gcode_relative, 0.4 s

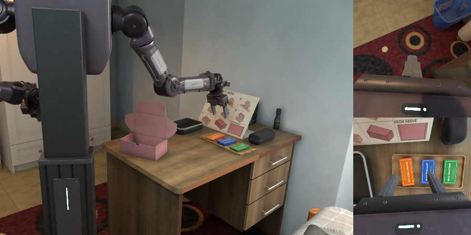R 426 -710 157, 20 -30 -93, -83 -56 0, 68. L 390 204 151, 64 0 -77, 0 -100 0, 0. Base. Camera -1101 -174 610, 94 -18 -29, -18 -98 4

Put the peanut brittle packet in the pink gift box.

T1 G91 G1 X-0.3 Y0.3 Z0.3
T2 G91 G1 X-0.2 Y0.3 Z0.1 A0.0 B0.0 C0.0 S0.1
M100 (base) 1.8 0.0 1.8
